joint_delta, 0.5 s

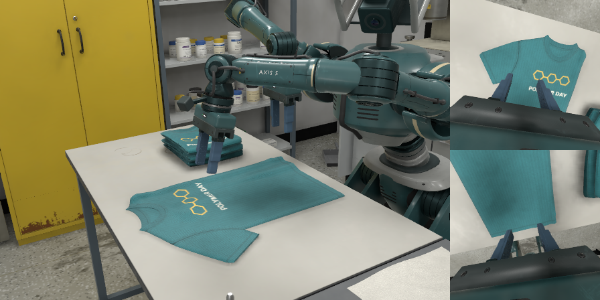R joints 133 25 -107 119 -54 76 -96, 314 -56 960, 0 -1 -100, -1 -100 1, 50. L joints 111 13 -103 68 100 -82 54, 587 56 953, 25 0 -97, 1 -100 0, 50. Torso joints 262. Base. Camera 962 920 1348, -41 -84 -36, -89 46 -5

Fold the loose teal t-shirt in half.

R464357482521451381630500 L407410483306444571411500 T499 B500500500
